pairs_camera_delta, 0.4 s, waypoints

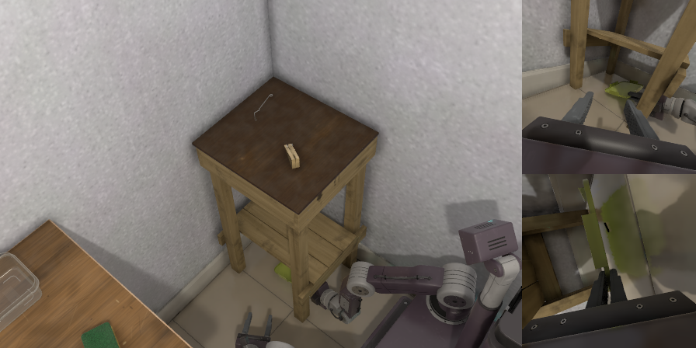R 161 410 2239, -57 -30 77, 31 79 53, 7. L -4 503 2007, 18 -54 82, 98 8 -16, 60. Camera 2053, -8 -63 -77

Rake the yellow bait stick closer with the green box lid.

R: position x=+11 y=+14 z=-6 rotation rx=+0.2 ry=+0.2 rz=-0.1 grip=-2 | L: position x=+0 y=+0 z=+0 rotation rx=-0.2 ry=-0.2 rz=+0.2
